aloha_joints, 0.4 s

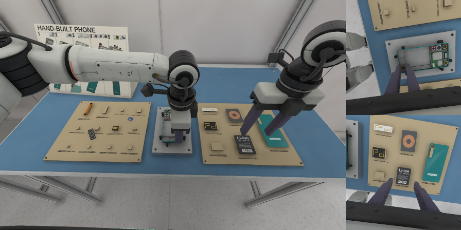R joints 119 55 -118 117 -76 80 -124, 400 -248 99, 0 1 -100, 1 -100 -1, 66. L joints 93 12 -96 97 -88 85 -4, 403 -8 43, 0 0 -100, 100 1 0, 17. Torso joints 382. Base. Head 2 50. Camera 147 3 459, 65 2 -76, 3 -100 0
[1.616, 0.213, -1.672, 1.698, -1.537, 1.476, -0.075, 0.13, 2.082, 0.967, -2.053, 2.044, -1.334, 1.397, -2.168, 0.52, 0.382, 0.000, 0.000, 0.000, 0.035, 0.865]

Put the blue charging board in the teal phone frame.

[1.643, 0.317, -1.650, 1.717, -1.510, 1.507, -0.197, 0.21, 2.082, 0.967, -2.053, 2.044, -1.334, 1.397, -2.168, 0.52, 0.382, 0.000, 0.000, 0.000, 0.035, 0.865]
